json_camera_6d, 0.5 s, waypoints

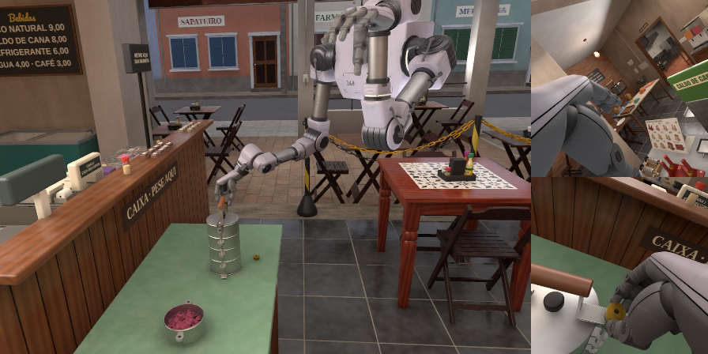R -162 104 1538, -2 100 4, -98 -3 21, 17, tips 14 31 124, 22 63 125, 5 62 124, -11 40 61, -27 38 56. L 165 -255 797, -38 92 -12, 64 35 69, 96, tips 15 12 123, 26 -105 124, 5 -106 125, -16 -106 122, -40 -102 103. Base. Camera 1601, -3 -95 -31
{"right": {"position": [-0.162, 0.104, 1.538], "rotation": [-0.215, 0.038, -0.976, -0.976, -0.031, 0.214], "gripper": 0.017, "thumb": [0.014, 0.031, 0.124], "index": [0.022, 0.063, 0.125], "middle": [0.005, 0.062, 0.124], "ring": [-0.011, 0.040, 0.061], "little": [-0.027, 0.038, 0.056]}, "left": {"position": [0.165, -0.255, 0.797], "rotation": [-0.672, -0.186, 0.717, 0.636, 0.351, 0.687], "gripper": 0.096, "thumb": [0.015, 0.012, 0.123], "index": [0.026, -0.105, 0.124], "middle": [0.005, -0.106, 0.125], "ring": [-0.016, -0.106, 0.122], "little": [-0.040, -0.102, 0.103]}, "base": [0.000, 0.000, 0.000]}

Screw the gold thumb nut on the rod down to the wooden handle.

{"right": {"position": [-0.163, 0.105, 1.536], "rotation": [-0.877, -0.104, -0.468, -0.428, -0.269, 0.863], "gripper": 0.002, "thumb": [0.018, 0.052, 0.117], "index": [0.021, 0.051, 0.121], "middle": [0.005, 0.054, 0.120], "ring": [-0.011, 0.041, 0.057], "little": [-0.027, 0.039, 0.053]}, "left": {"position": [0.165, -0.255, 0.797], "rotation": [-0.672, -0.186, 0.717, 0.637, 0.350, 0.687], "gripper": 0.096, "thumb": [0.015, 0.012, 0.123], "index": [0.026, -0.105, 0.124], "middle": [0.005, -0.106, 0.125], "ring": [-0.016, -0.106, 0.122], "little": [-0.040, -0.102, 0.103]}, "base": [0.000, 0.000, 0.000]}
